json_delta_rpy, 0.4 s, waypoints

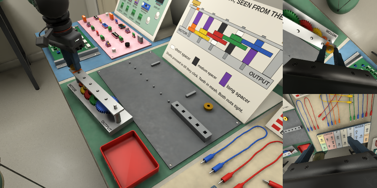R 659 -479 282, 0 0 -100, 0 -100 0, 110. L 491 167 92, 1 0 -100, -46 89 0, 25. Camera 421 -437 485, 34 63 -70, 86 -51 -4

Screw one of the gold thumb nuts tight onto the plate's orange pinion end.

{"right": {"position": {"x": -0.2, "y": -0.1, "z": 0.0}}, "left": {"position": {"x": -0.2, "y": -0.5, "z": -1.2}, "rotation": {"roll": 0.0, "pitch": 0.1, "yaw": -48.2}, "grip": 0.00}}
